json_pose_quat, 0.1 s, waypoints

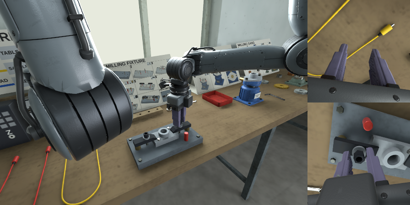R 191 -78 84, 0 0 -100, -43 90 0, 28. L 319 282 112, 0 0 -100, 63 -78 0, 40. Base. Camera -206 190 414, 82 -34 -46, -42 -91 -7
{"right": {"position": [0.191, -0.078, 0.084], "rotation": [0.000, -0.220, 0.976, -0.001], "gripper": 0.028}, "left": {"position": [0.319, 0.282, 0.112], "rotation": [0.001, 0.942, 0.335, -0.001], "gripper": 0.040}, "base": [0.000, 0.000, 0.000]}

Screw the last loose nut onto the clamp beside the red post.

{"right": {"position": [0.191, -0.079, 0.084], "rotation": [0.000, -0.544, 0.839, -0.001]}, "left": {"position": [0.318, 0.281, 0.111], "rotation": [-0.001, 0.944, 0.331, -0.001]}}
